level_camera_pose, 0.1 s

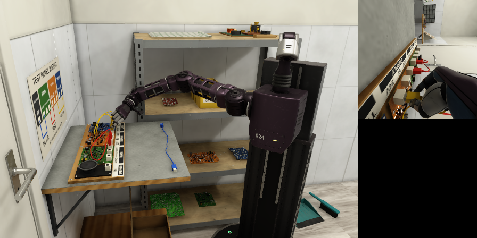R -305 514 1186, -70 65 -28, 20 -20 -96, 2, tips 11 31 103, 13 53 106, 6 37 53, -9 36 47, -19 35 43. Base. Camera 1434, 1 37 93, 100 -2 0
R424628547430565472520480404002t500500500i500500500m500500500r500500500l500500500 B500500500

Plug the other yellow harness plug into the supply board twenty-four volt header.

R423631547430565469520476405000t510535478i514452462
